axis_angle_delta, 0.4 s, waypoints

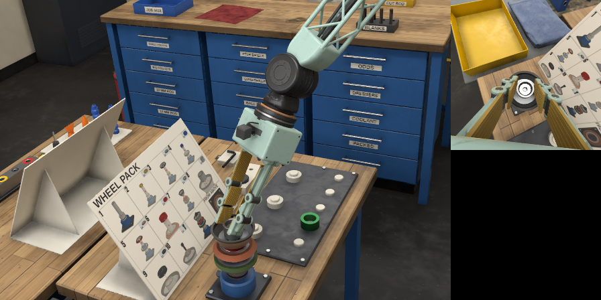R 771 512 198, 27 45 -85, 86 -51 0, 41. Camera 239 1397 977, 44 -74 -50, -88 -46 -9

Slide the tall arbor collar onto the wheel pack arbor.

position: 0.0 -0.1 -0.6; rotation: -0.53 0.66 -0.54 0.4; gripper: 5.6
